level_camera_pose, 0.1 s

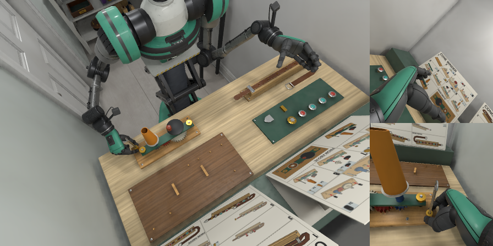R -291 743 228, 46 88 7, 16 0 -99, 5, tips 18 32 124, 16 59 125, 6 45 62, -10 43 56, -22 42 51. L 335 499 428, -10 5 -99, -99 2 10, 96, tips 15 12 123, 21 -106 124, 4 -106 125, -13 -107 122, -28 -104 102. Base. Camera 770, -9 91 41, 100 9 0
R427686307546588507516500401005t500500500i500500500m500500500r500500500l500500500 L584625357490505401401502510096t500500500i500500500m500500500r500500500l500500500 B500500500

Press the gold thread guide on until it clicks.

R427685307546588507516500401006l501500500
